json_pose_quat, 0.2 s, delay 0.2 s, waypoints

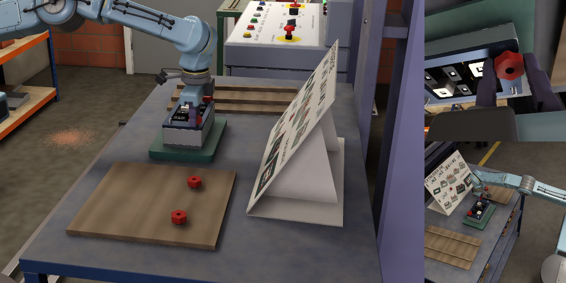R 770 55 98, 0 1 -100, -1 -100 -1, 30. Base. Camera 1025 -1158 615, -16 89 -43, 98 18 0
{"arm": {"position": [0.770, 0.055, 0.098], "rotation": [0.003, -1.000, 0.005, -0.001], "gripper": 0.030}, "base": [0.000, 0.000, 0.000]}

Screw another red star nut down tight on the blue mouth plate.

{"arm": {"position": [0.778, 0.053, 0.098], "rotation": [0.003, -0.971, 0.239, -0.001], "gripper": 0.000}}
